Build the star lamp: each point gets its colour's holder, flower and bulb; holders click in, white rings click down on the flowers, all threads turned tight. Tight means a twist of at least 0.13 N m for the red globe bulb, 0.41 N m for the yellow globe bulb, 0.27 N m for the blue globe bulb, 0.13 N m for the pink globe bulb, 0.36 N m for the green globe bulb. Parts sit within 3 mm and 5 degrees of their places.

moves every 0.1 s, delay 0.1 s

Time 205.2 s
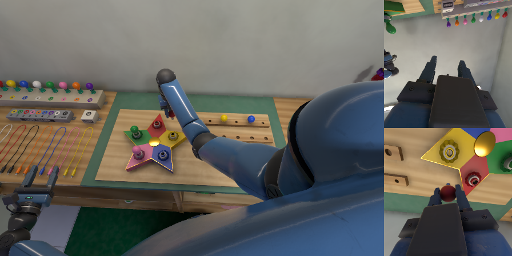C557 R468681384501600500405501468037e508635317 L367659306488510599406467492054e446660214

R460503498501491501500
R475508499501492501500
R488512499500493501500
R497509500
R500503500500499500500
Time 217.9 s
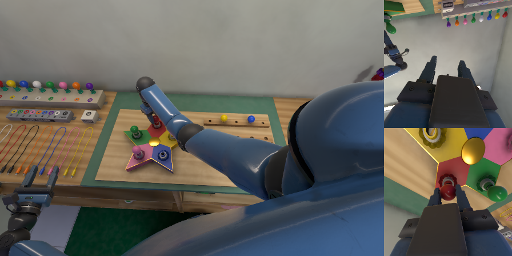C557 R453690383500600500431500428039e501630319 L367659306488510599406467492054e446660214

hold
R500500500500497501500
R500500500500484501500
R501501499500470500500
R501501499500463500500
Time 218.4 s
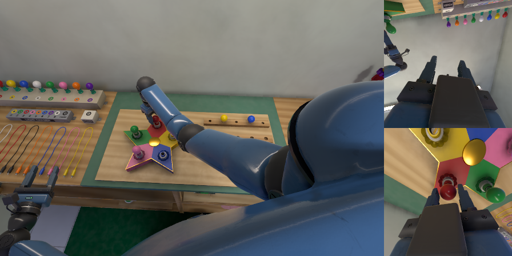C557 R453689383500600500444500417048e501630319 L367659306488510599406467492054e446660214

R500501500500462500500
R500501500500463500500
R500501500500465500500
R500501500500478500500
hold
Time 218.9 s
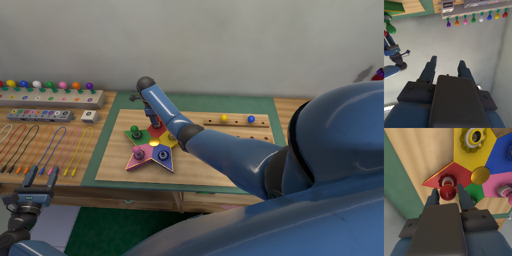C557 R453689383500600500508500400048e501630319 L367659306488510599406467492054e446660214

hold
hold
R500501500500500500480
hold
hold
hold
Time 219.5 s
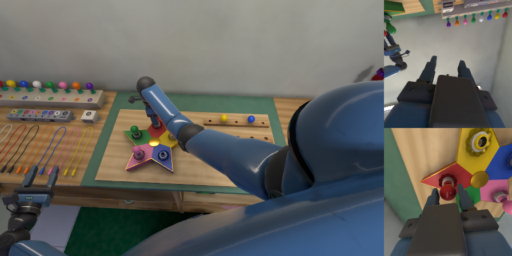C557 R453689383500600500511500401039e501630319 L367659306488510599406467492054e446660214

hold
hold
R500504500
R500508500
R500511500500503500500
R501514500500507500500
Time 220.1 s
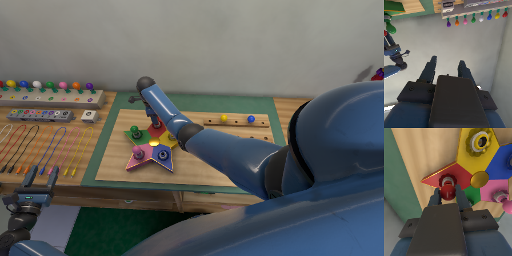C557 R453690384500600500510500401037e500629320 L367659307488510599406467492054e445660214

R501515500500516500500
R501515500500526500500
R501515500500532500500
R501515500500534500500
R501515499500535500500
